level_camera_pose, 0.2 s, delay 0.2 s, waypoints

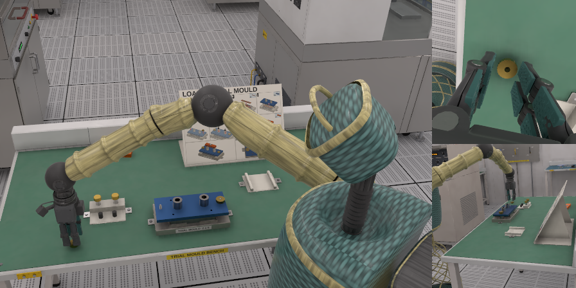R -418 1073 1061, 1 100 -1, -11 1 99, 34. Base. Camera 1122, 2 56 83, 100 -3 0
R396768515501600499489501599034 B500500500

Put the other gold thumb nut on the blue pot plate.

R395769516500600499489501599034 B500500501
